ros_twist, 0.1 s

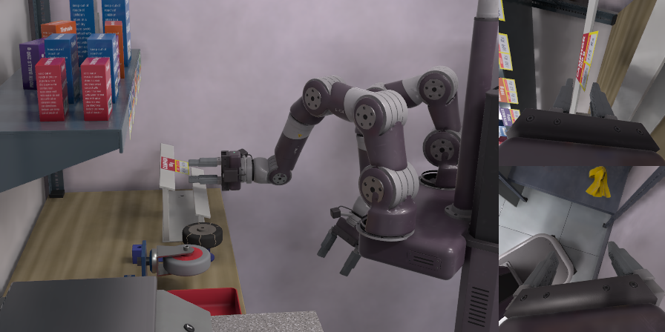R 309 -67 653, 31 41 -86, 91 -39 14, 94. L 581 231 958, 80 61 -1, -1 0 -100, 34. Base. Camera -482 1559 1542, 53 -79 -32, -83 -56 1

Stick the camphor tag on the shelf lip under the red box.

right_twist: {linear: {x: 0.000, y: 0.000, z: 0.000}, angular: {x: 0.00, y: 0.00, z: 0.00}}
right_gripper: {position: 0.094}
left_twist: {linear: {x: 0.039, y: 0.027, z: -0.001}, angular: {x: 0.00, y: 0.00, z: 0.00}}
left_gripper: {position: 0.034}
cmd_vel: {linear: {x: 0.000, y: 0.000}, angular: {z: 0.00}}
